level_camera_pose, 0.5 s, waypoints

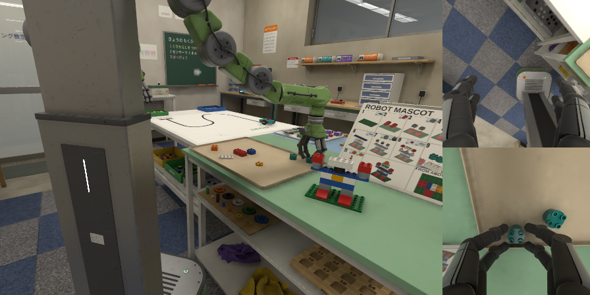R 396 338 963, 0 100 0, -57 0 82, 26, tips 18 -20 147, 18 22 147, -18 22 147, -18 -21 147. L -425 128 1183, 0 100 0, 96 0 -27, 126, tips 18 74 147, 18 -74 147, -18 -74 147, -18 74 147. Base. Camera 369, 0 30 95, 100 -1 0
R599584491500600500443500582026t500500500i500500500m500500500r500500500 L394532546500600500596500473126t500500500i500500500m500500500r500500500 B500500500

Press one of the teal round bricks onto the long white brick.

R599586491500600500443500582000t500510500i500489500m500489500r500509500
